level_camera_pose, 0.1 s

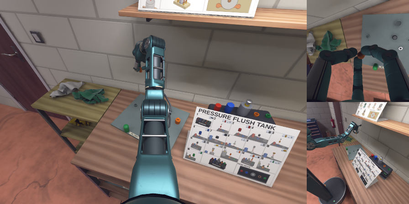R -74 393 675, -21 90 38, 44 44 -78, 12, tips 0 -10 150, 14 8 152, -14 8 152. Base. Camera 745, 0 70 71, 100 0 0
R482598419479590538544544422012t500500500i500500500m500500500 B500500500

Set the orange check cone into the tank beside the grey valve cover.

R482598419479590539544544422000i493495497m507495496 B490500499
